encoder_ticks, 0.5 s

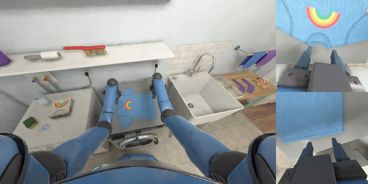R joints -7 39 63 0 -102 -83, 652 -149 109, 0 0 -100, 100 -1 0, 58. L joints -3 27 83 0 -111 -88, 589 190 108, 0 0 -100, -100 1 0, 58. Torso joints 746. Base. Camera 107 0 817, 63 0 -77, 0 -100 0
1972,2493,2764,2047,887,1107,58,2014,2358,2996,2047,790,1050,58,746,0,0,2048

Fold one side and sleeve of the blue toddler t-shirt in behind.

1972,2494,2777,2047,874,1107,58,2014,2360,3006,2047,778,1050,58,694,0,0,2048
